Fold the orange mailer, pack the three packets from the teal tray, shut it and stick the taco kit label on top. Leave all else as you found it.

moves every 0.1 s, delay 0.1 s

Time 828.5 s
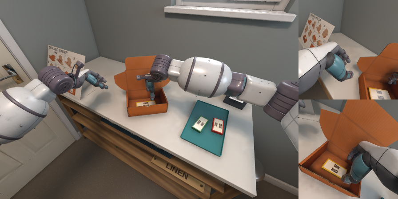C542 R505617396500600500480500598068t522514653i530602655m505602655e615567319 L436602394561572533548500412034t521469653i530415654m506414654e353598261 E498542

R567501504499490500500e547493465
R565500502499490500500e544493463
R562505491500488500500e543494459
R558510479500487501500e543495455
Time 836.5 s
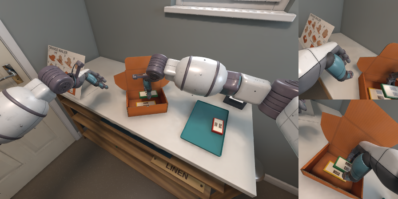C542 R497620396500600500484500599047t523523654i530590655m506590654e609567322 L436602394561572533548500412034t521469653i530415654m506414654e353598262 E498542

R497542501t500511498m500497500e494521497
R501532501e499515496
R501520500
R500510499
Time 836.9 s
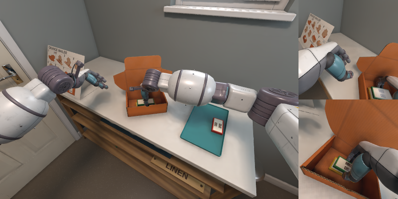C542 R494636396500600499485501599047t522523653i530590655m506591655e603575322 L436602394561572533548500412034t521469653i530415654m506414654e352598261 E498542

R500502500501500500500
hold
hold
hold
hold
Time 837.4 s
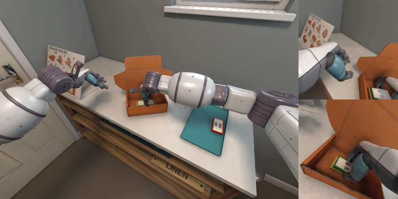C542 R494637396500600500485500599047t522523653i530590655m506591655e604577322 L436602394561572533548500412034t521469653i530415654m506414654e352598261 E498542

Rt500505499i500497499m500498499
R500499500t500501500i500499500m500499500
Rt500499500i500501500m500501500
R500496500
R500487500t500499500i500501500m500502500
R501475500i500501500
